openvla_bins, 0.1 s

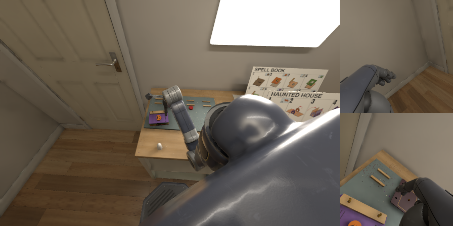R -23 -41 705, -7 59 80, -2 -80 60, 96, tips 16 -12 123, 23 104 125, 6 106 125, -10 40 66, -21 39 60. L -479 301 180, -14 31 94, 91 41 0, 96, tips 15 12 123, 21 -106 124, 4 -106 125, -13 -107 122, -28 -104 102. Base. Head -41 52. Camera 627, 0 -62 -79

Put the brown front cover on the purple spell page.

130 123 129 137 118 116 255 128 128 128 128 128 128 128 128 128 128 128 128 128 128 128 128 128 128 128 128 128 255 128 128 128 128 128 128 128 128 128 128 128 128 128 128 128 128 128 128 128 128
